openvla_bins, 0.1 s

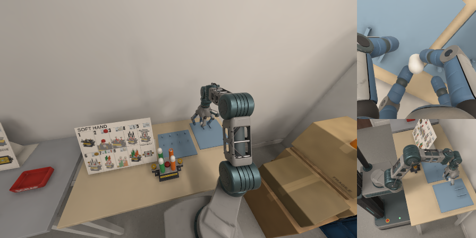R 172 31 882, 0 73 68, -100 3 -3, 81, tips 0 -49 157, 20 0 159, 0 51 157, -20 0 159. Base. Camera 748, 0 -75 -67

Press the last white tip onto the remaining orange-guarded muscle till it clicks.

117 133 114 128 134 133 115 128 129 128 128 128 128 128 127 128 128 128 128 128 128 128
